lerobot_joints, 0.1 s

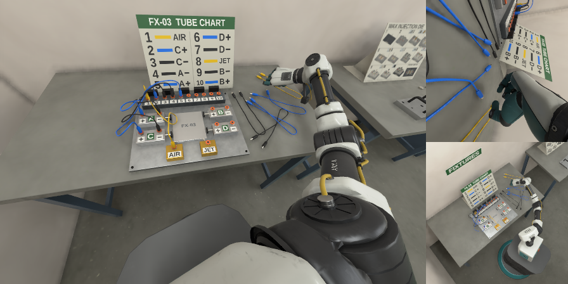R joints 41 61 64 89 -65 -104, 578 -633 53, 62 -34 -71, 48 88 0, 11, tips 17 29 106, 18 65 108, 6 44 74, -10 40 66, -21 39 59. Torso joints 208. Base. Head -27 48. Camera 142 -42 486, 46 -30 -84, -45 -89 7
{"j1.pos": 41.3, "j2.pos": 61.3, "j3.pos": 64.2, "j4.pos": 88.7, "j5.pos": -65.0, "j6.pos": -103.8, "grip.pos": 11, "thumb_x.pos": 17.4, "thumb_y.pos": 28.9, "thumb_z.pos": 106.3, "index_x.pos": 17.8, "index_y.pos": 65.5, "index_z.pos": 107.9, "middle_x.pos": 6.2, "middle_y.pos": 43.6, "middle_z.pos": 74.4, "ring_x.pos": -9.9, "ring_y.pos": 40.4, "ring_z.pos": 66.2, "little_x.pos": -20.9, "little_y.pos": 38.6, "little_z.pos": 59.3, "t1.pos": 207.6, "forward.pos": 0.0, "left.pos": 0.0, "turn_left.pos": 0.0, "pan.pos": -26.9, "tilt.pos": 48.0}

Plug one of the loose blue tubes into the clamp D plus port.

{"j1.pos": 41.2, "j2.pos": 60.8, "j3.pos": 63.4, "j4.pos": 88.6, "j5.pos": -64.7, "j6.pos": -104.5, "grip.pos": 11, "thumb_x.pos": 17.2, "thumb_y.pos": 28.7, "thumb_z.pos": 106.8, "index_x.pos": 17.8, "index_y.pos": 65.6, "index_z.pos": 107.9, "middle_x.pos": 6.0, "middle_y.pos": 43.6, "middle_z.pos": 75.0, "ring_x.pos": -10.0, "ring_y.pos": 40.6, "ring_z.pos": 66.4, "little_x.pos": -21.2, "little_y.pos": 38.8, "little_z.pos": 59.0, "t1.pos": 207.6, "forward.pos": 0.0, "left.pos": 0.0, "turn_left.pos": 0.0, "pan.pos": -26.9, "tilt.pos": 48.0}
